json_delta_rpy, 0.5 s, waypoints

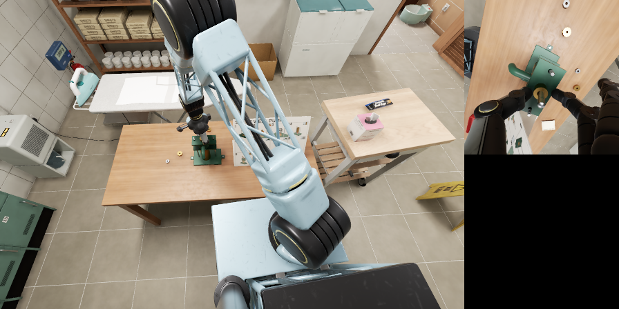R 615 263 1025, 4 -3 -100, 95 31 3, 36, tips 0 -30 175, 30 110 168, 0 29 178, -30 112 167. Base. Camera 6 194 1882, 49 -7 -87, -15 -99 0

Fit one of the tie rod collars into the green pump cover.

{"arm": {"position": {"x": -1.3, "y": -0.3, "z": 17.5}, "rotation": {"roll": -0.1, "pitch": -0.1, "yaw": 0.1}, "grip": 0.26, "thumb": {"thumb_x": 0.0, "thumb_y": -2.8, "thumb_z": 1.3}, "index": {"index_x": 0.0, "index_y": 14.5, "index_z": -11.2}, "middle": {"middle_x": 0.0, "middle_y": 1.2, "middle_z": 0.0}, "ring": {"ring_x": 0.0, "ring_y": 12.0, "ring_z": -9.2}}, "base": {"forward": 0.1, "left": 0.0, "turn_left": 0.0}}
